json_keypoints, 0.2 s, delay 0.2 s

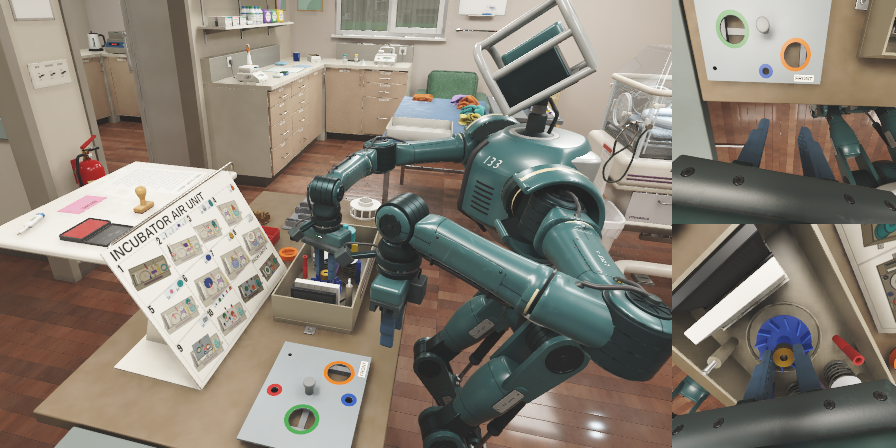R 468 100 70, 0 0 -100, 86 -52 0, 24. L 327 391 155, 0 -1 -100, -33 -94 1, 37. Base. Camera 377 952 630, 7 -89 -45, -100 -9 2
{"right": {"points": [468.3, 101.0, 190.2, 449.2, 111.8, 70.2, 486.8, 89.2, 70.3]}, "left": {"points": [327.3, 391.9, 275.2, 317.4, 363.7, 155.5, 336.5, 417.5, 154.9]}, "base": [0.0, 0.0, 0.000]}

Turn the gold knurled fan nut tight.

{"right": {"points": [469.1, 99.9, 189.2, 467.5, 109.8, 69.2, 469.6, 89.9, 69.2]}, "left": {"points": [327.6, 391.8, 275.3, 317.7, 363.6, 155.6, 336.8, 417.4, 154.9]}, "base": [0.0, -0.1, 0.000]}
